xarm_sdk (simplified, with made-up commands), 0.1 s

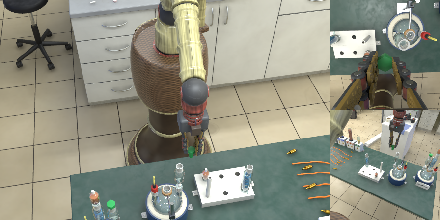R 675 -281 385, -1 1 -100, -30 -95 -1, 24. Camera 1405 -765 1568, -59 31 -75, 48 88 -1
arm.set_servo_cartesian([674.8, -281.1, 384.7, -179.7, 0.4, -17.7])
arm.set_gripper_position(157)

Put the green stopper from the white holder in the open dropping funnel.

arm.set_servo_cartesian([676.7, -319.6, 383.1, -180.0, 0.4, -17.7])
arm.set_gripper_position(0)
